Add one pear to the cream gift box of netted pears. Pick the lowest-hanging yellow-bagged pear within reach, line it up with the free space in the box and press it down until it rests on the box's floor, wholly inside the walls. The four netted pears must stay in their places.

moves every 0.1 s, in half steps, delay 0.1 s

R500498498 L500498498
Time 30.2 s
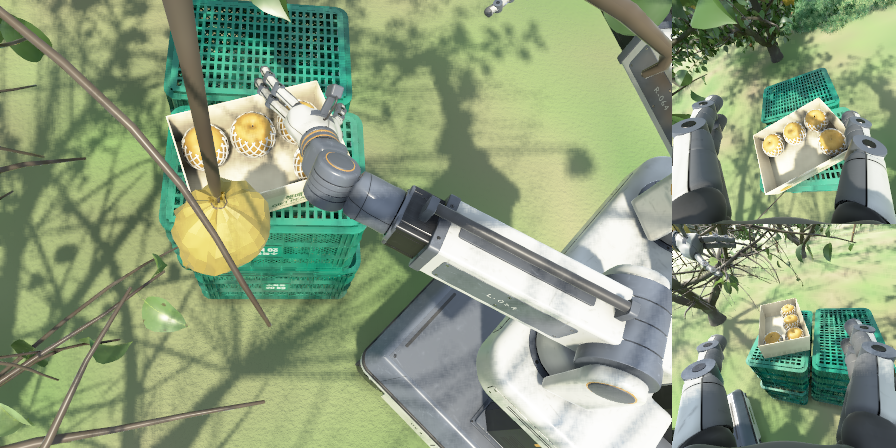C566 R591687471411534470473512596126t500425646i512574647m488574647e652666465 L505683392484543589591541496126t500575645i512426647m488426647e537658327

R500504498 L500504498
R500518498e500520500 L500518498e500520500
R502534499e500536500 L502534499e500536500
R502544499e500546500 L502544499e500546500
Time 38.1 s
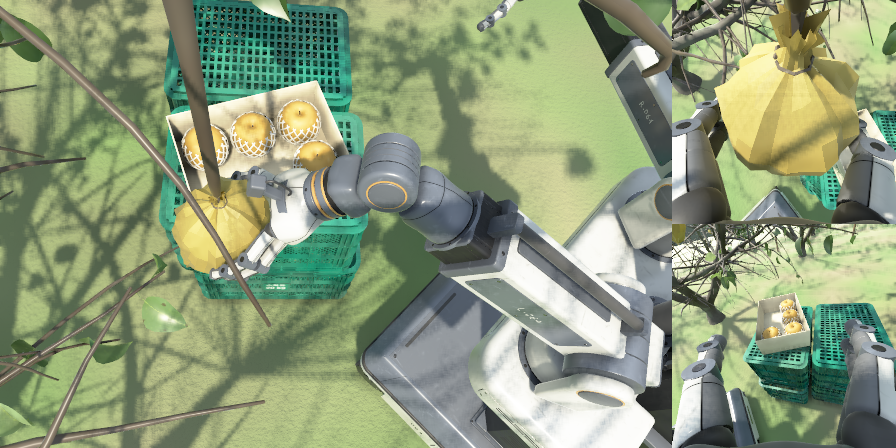C566 R591697471411534470473512596126t500425646i512574647m488574647e652676465 L481661321427568498498500600113t500567646i512435647m488440647e547631314

Lt500487502i500509502m500507501
Lt500475503i500518503m500516502
Lt500468501i500525502m500524501
Lt500472501i500525502
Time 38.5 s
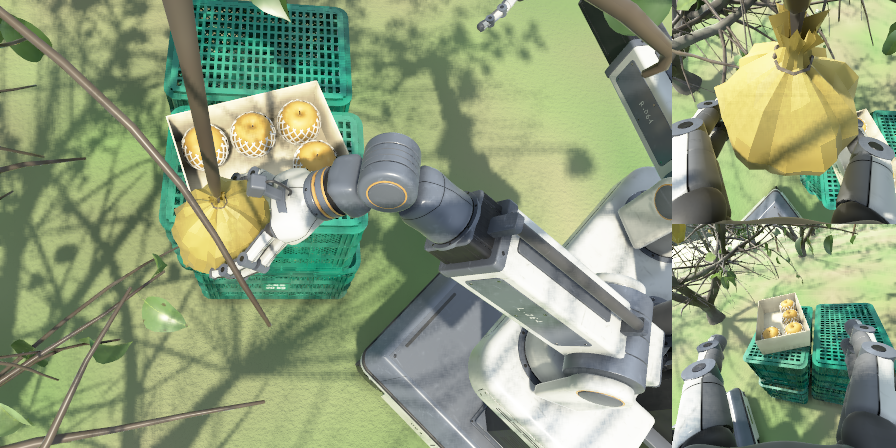C566 R591697471411534470473512596126t500425646i512574647m488574647e652676465 L481661321427568498498500600104t500560646i512436647m488442647e547631314

Li500527502m500524501
L501498494496500499500
L502498490490500500500
L502496482482500500500
L502496476471500499500
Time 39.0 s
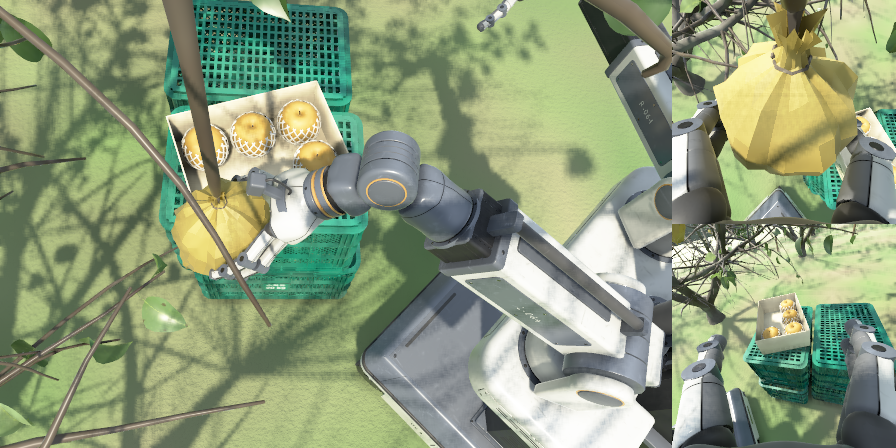C566 R591697471411534470473512596126t500425646i512574647m488574647e652676465 L481661320427568495498505600104t500560646i512436647m488442647e547631316

L501492469461500499500
L502490466455498499500
L503486464451498500500
L503484464451500500500
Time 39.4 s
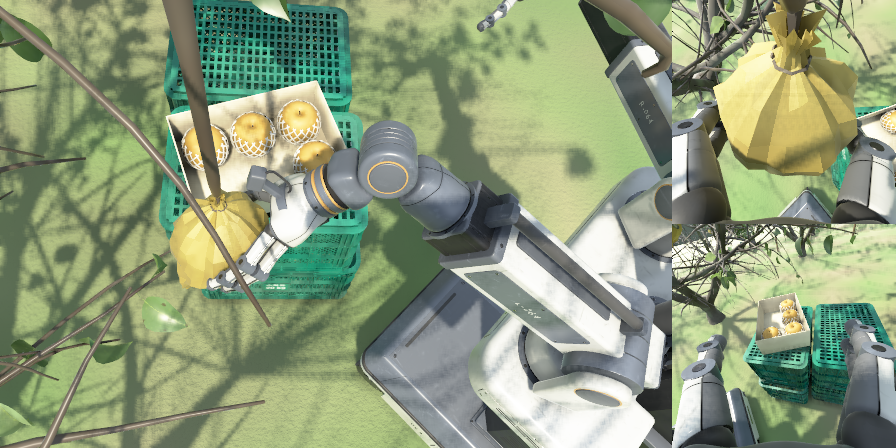C566 R591697471411534470473512596126t500425646i512574647m488574647e652676465 L481660313427565476497532595104t500560646i512436647m488442647e546632320

L502482466451500498500
L502478467449500498500
L501476469449500500500
L503474472449500500500
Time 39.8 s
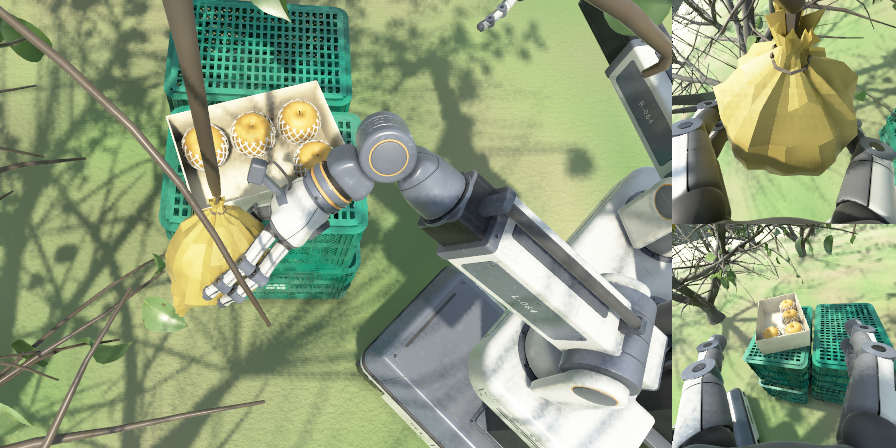C566 R591697471411534470473512596126t500425646i512574647m488574647e652676465 L481656306428554456498562579104t500560646i512436647m488442647e546634324

L502472474449500500500
L502468476447500499500
L503470480449500498500
L502472484455500499500
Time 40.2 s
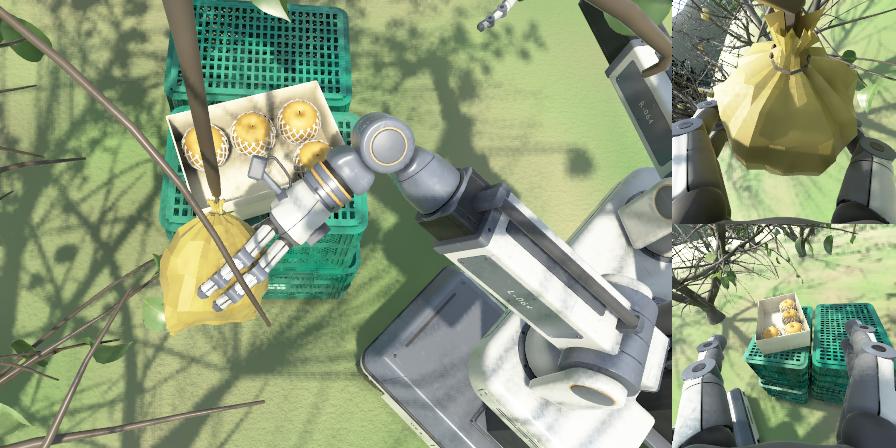C566 R591697471411534470473512596126t500425646i512574647m488574647e652676465 L482650301428536441499584554104t500560646i512436647m488442647e546638327

L501478486463500499500
L501482486471500501500
L505486489481500502500
L506488493
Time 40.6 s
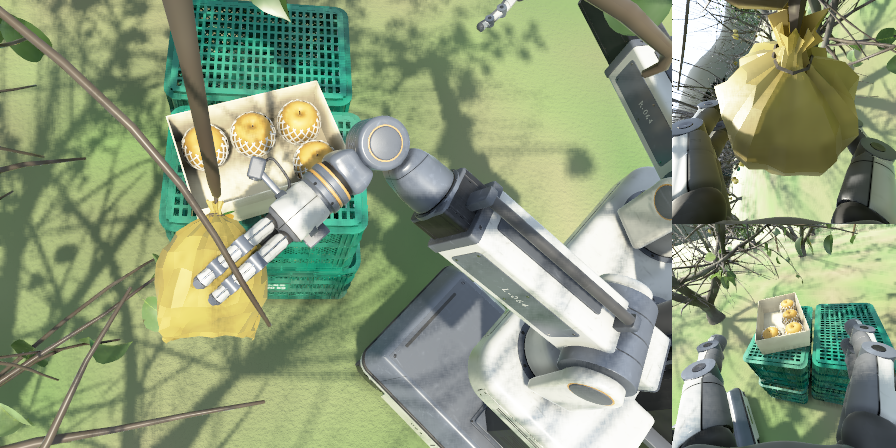C566 R591697471411534470473512596126t500425646i512574647m488574647e652676465 L482646298428523434499594533104t500561646i512437647m488443648e546642327

hold
L502492499500500500500
hold
hold
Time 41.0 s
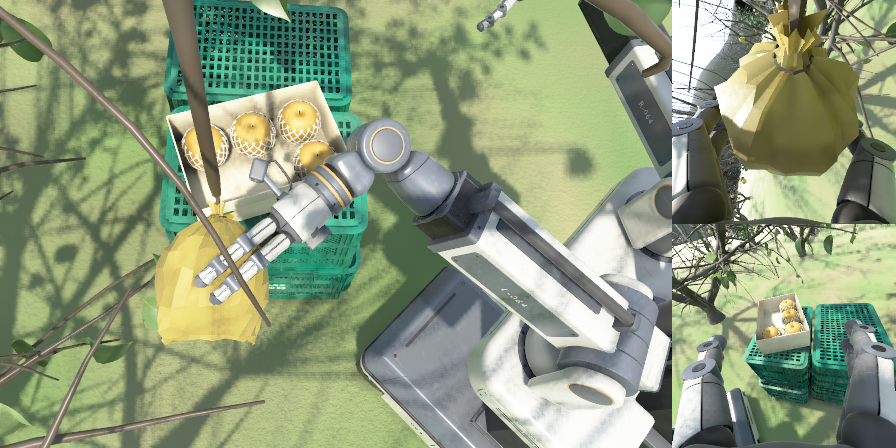C566 R591697471411534470473512596126t500425646i512574647m488574647e652676465 L482646297428521434499595531104t500561646i512437647m488443648e547642327

L502496499
hold
L503504505
L504518517502502499500
L503540538505506495500
L502558558508508492500
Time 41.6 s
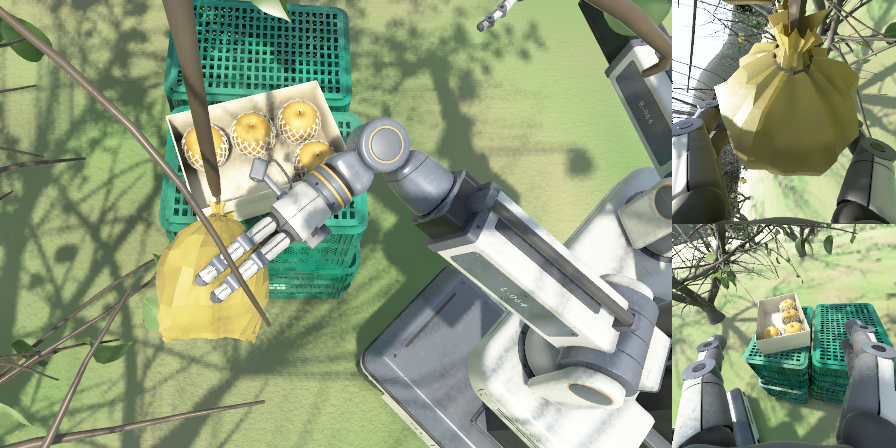C566 R591697471411534470473512596126t500425646i512574647m488574647e652676465 L482649300428522434500595532104t500561646i512437647m488443648e547644329

L502572575511510488500
L501582587512512484500t500472501i500525502m500522500
L502584593514512485500
L501584599516512485500
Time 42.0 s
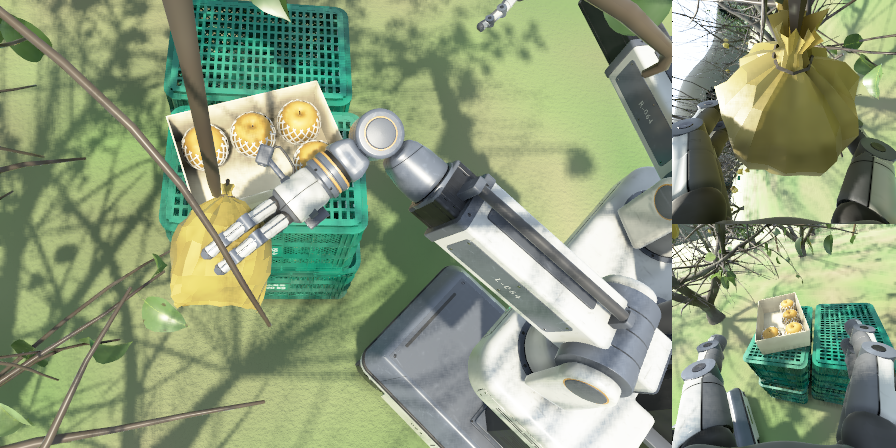C566 R591697471411534470473512596126t500425646i512574647m488574647e652676465 L482664315426533441511592538104t500561646i512437647m488443648e548651339

L498580600516512483500
L498578600517512481500
L496574602517510481500
L497574604516510483500
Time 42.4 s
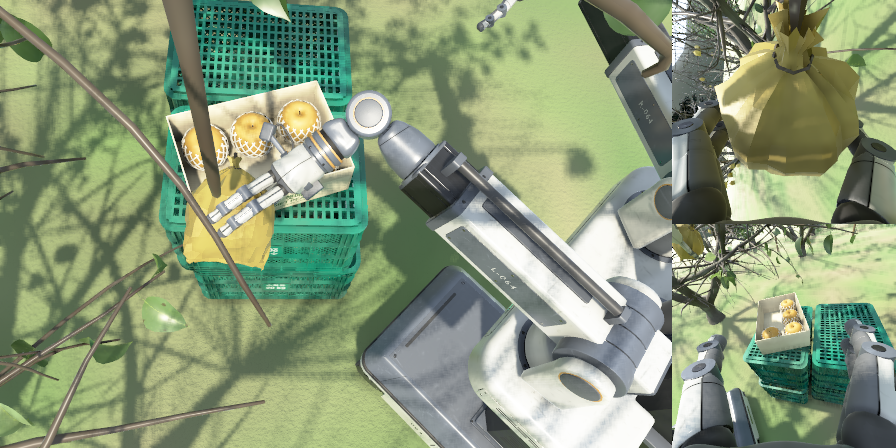C566 R591697471411534470473512596126t500425646i512574647m488574647e652676465 L481682336426547451524585546104t500561645i512437647m488443648e545658351

L497572604514510483500
L497572604515512481500
L495570604515512481500
L495570604517512481500
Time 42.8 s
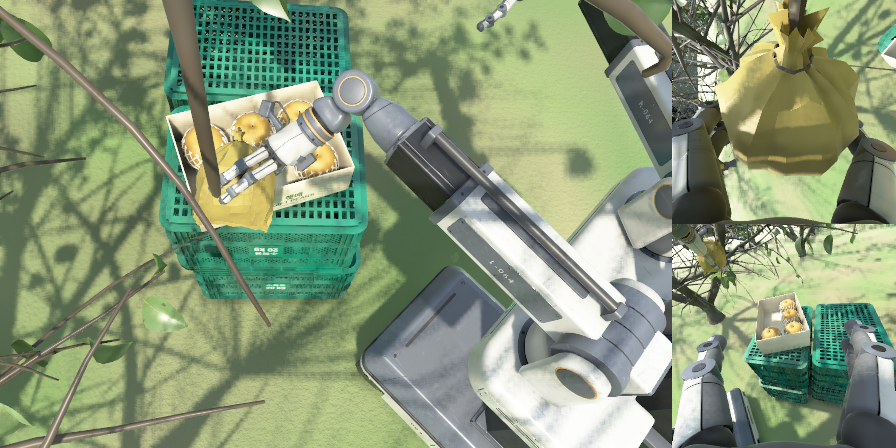C566 R591697471411534470473512596126t500425646i512574647m488574647e652676465 L480700360431562463539576552104t500561645i512437647m488443647e541664365

L495574604515512481500
L496574602515512481500
L494578599515512481500
L494580593517512481500
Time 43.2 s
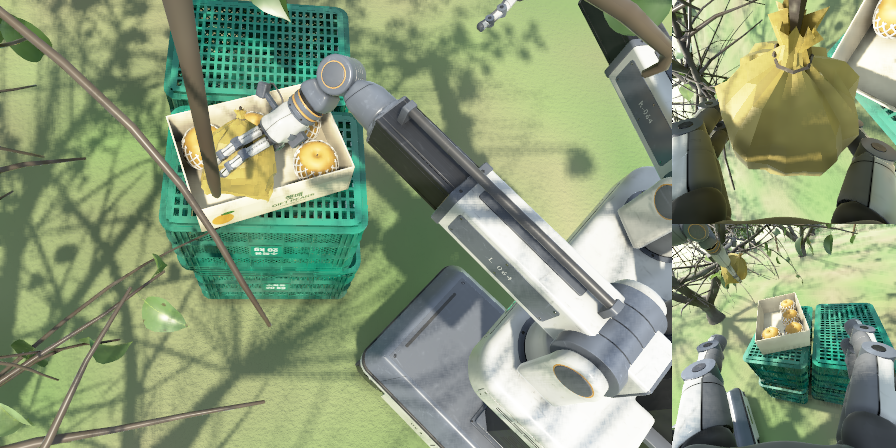C566 R591697471411534470473512596126t500425646i512574647m488574647e652676465 L479714379436572473551566555104t500561645i512437647m488443647e535671378

L495584587515512481500
L495584581514512483500
L496580569514512485500
L498572551514510487500
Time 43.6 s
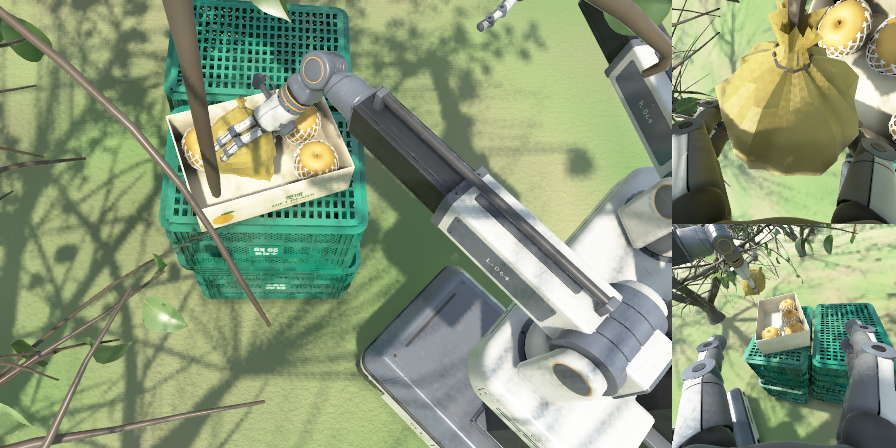C566 R591697471411534470473512596126t500425646i512574647m488574647e652676465 L477733396444582485563553557104t500561645i512437647m488443647e528682388

L500560535511506488500
L501544523508504492500
L501526515506504493500
L501506504503502497500
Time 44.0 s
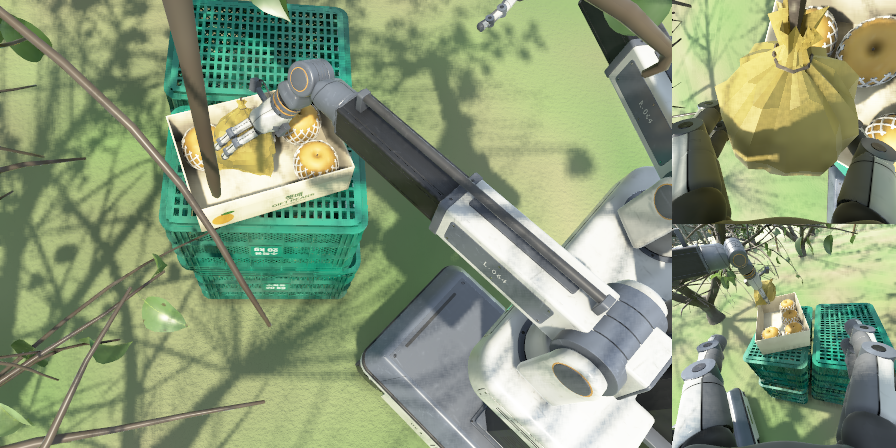C566 R591697471411534470473512596126t500425646i512574647m488574647e652676465 L477746404450586492569545557104t500561645i512437647m488443647e525689390

hold
hold
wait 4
L502492499
hold
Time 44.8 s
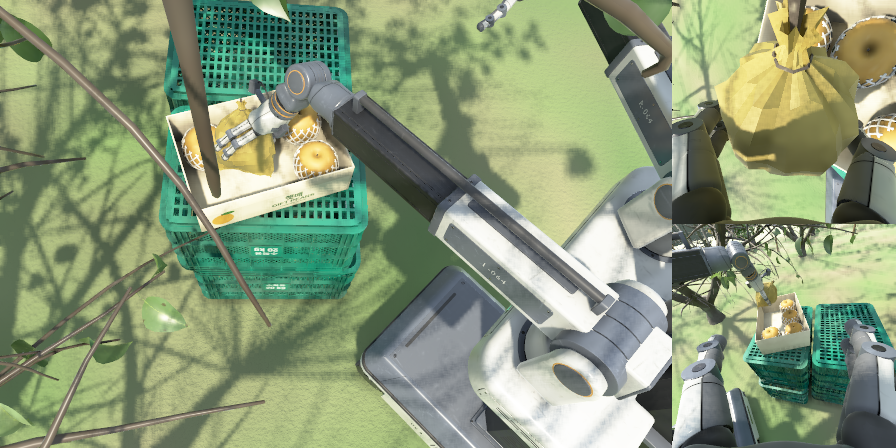C566 R591697471411534470473512596126t500425646i512574647m488574647e652676465 L477746404451587493570544557104t500561645i512437647m488443647e524689390

hold
L502506499
L502520500
L502540500
L502554500
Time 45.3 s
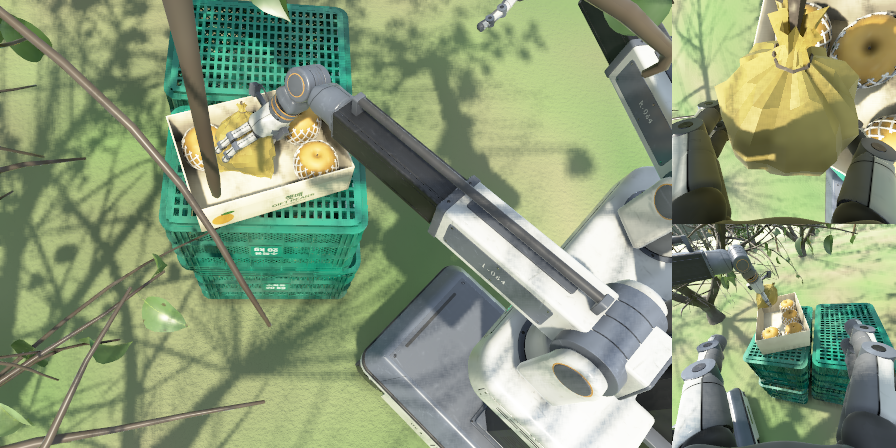C566 R591697471411534470473512596126t500425646i512574647m488574647e652676465 L477751405451587493570544557104t500561645i512437647m488443647e524693390

L502566499
L502570500
L502570499
L502568499
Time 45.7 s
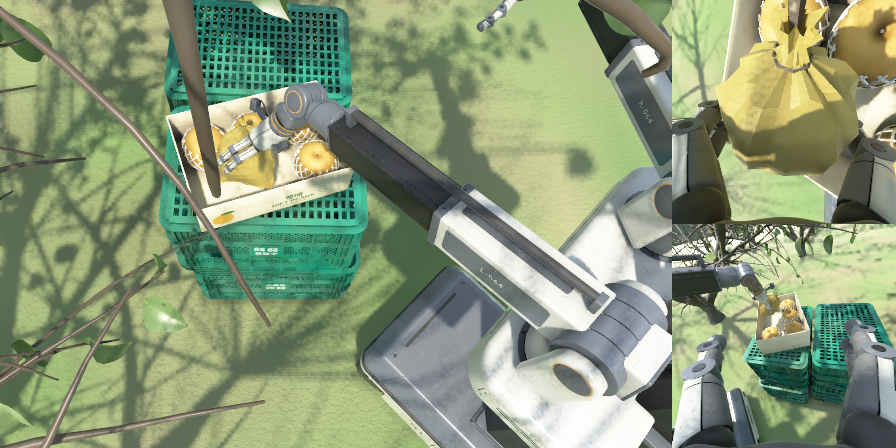C566 R591697471411534470473512596126t500425646i512574647m488574647e652676465 L477766405451587493570544557104t500561645i512437647m488443647e524706391

L502560499
L502550499
L502536500
L502524499
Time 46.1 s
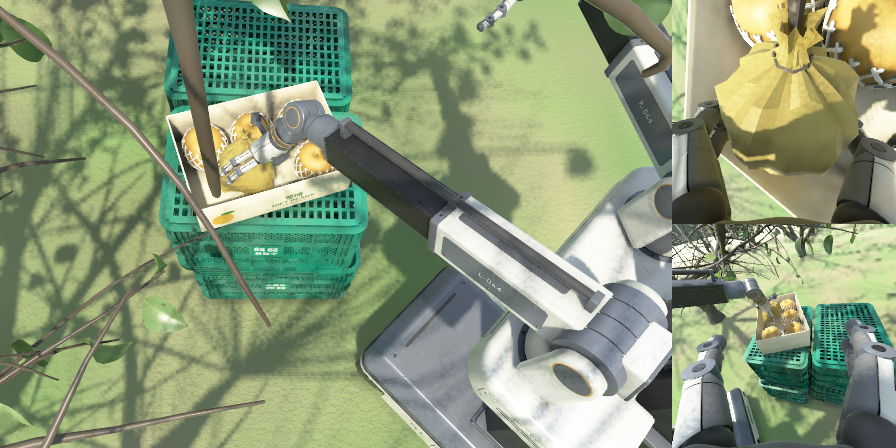C566 R591697471411534470473512596126t500425646i512574647m488574647e652676465 L477778405451587493569544557104t500561645i512437647m488443647e524716391

L502508499
hold
L502494499
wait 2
L500496498
L500500498
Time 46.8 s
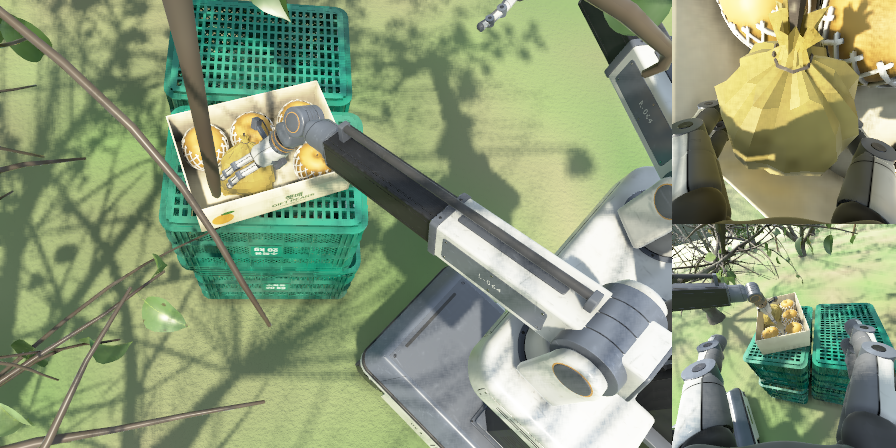C566 R591697471411534470473512596126t500425646i512574647m488574647e652676465 L477780405451587493569544557104t500561645i512437647m488443647e524718391

L500502498
L502504499
L502504499
L502504499
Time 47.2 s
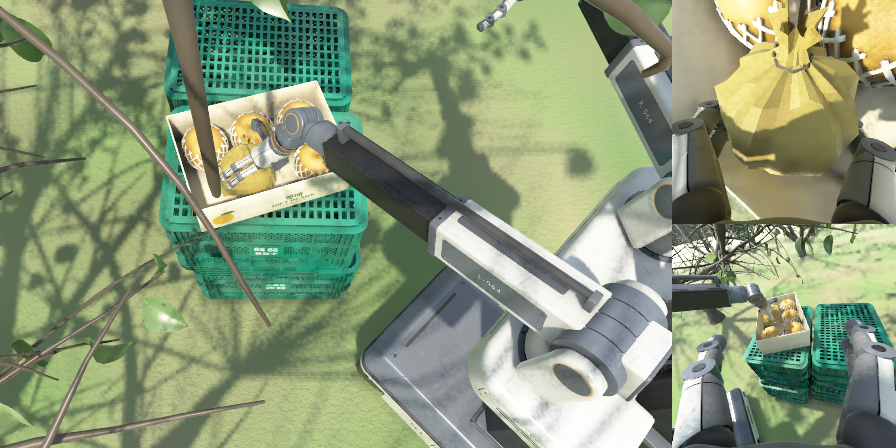C566 R591697471411534470473512596126t500425646i512574647m488574647e652676465 L477782405451587493570544557104t500561645i512437647m488443647e523720391

L500504500
L500506498
L500508498
L500512498
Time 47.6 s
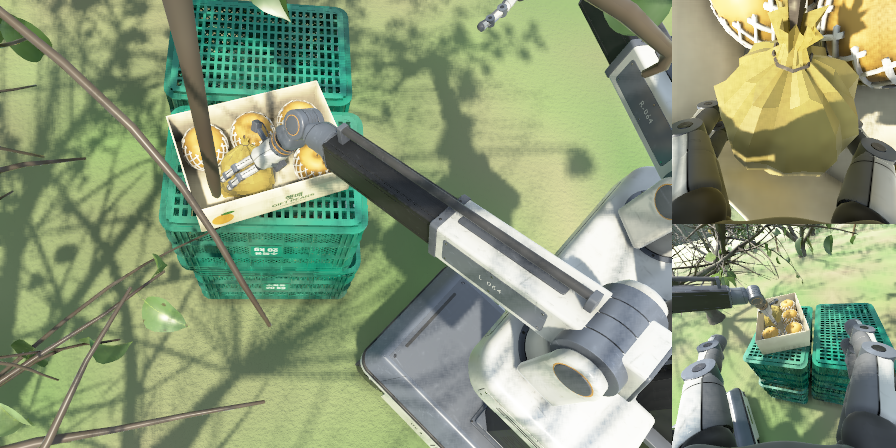C566 R592697471411534470473512596126t500425646i512574647m488574647e652676465 L477783405450586493569544557104t500560645i512436647m488443647e524721392

L500516498
L500494498500500500500
Li500528502
hold
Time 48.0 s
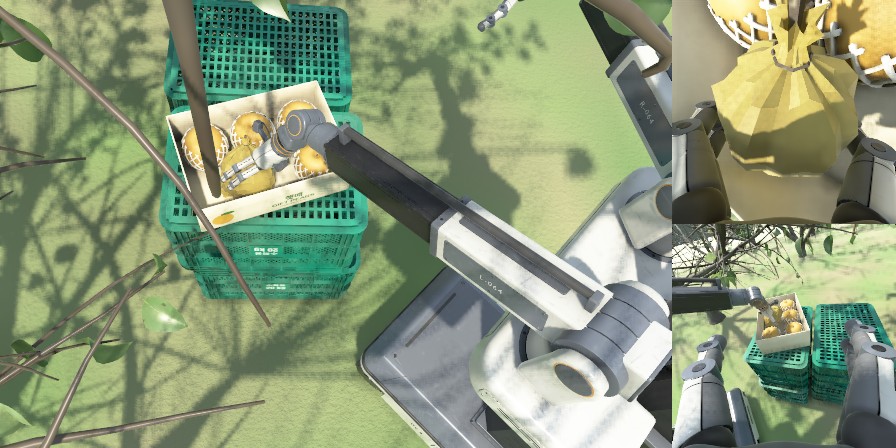C566 R591697471411534470473512596126t500425646i512574647m488574647e652676465 L477783405449586492569546556103t500559645i512436647m488443647e524721392

L500494498502500499500
hold
hold
L501496496t500484502i500516503m500513501
